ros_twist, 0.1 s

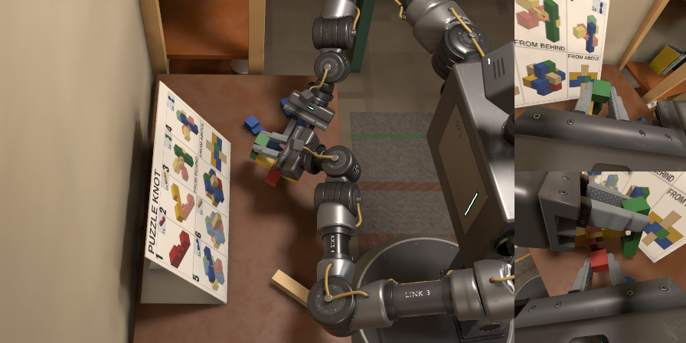R 433 -229 917, 53 54 -66, 81 -56 19, 27. L 502 -218 966, 73 -60 -32, -59 -80 14, 27. Base. Camera 657 687 2440, -8 -49 -87, -99 14 1

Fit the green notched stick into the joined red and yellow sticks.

right_twist: {linear: {x: 0.000, y: 0.000, z: 0.000}, angular: {x: 0.00, y: 0.00, z: 0.00}}
right_gripper: {position: 0.000}
left_twist: {linear: {x: 0.001, y: 0.007, z: 0.020}, angular: {x: 0.05, y: -0.01, z: 0.04}}
left_gripper: {position: 0.000}
cmd_vel: {linear: {x: 0.000, y: 0.000}, angular: {z: 0.00}}
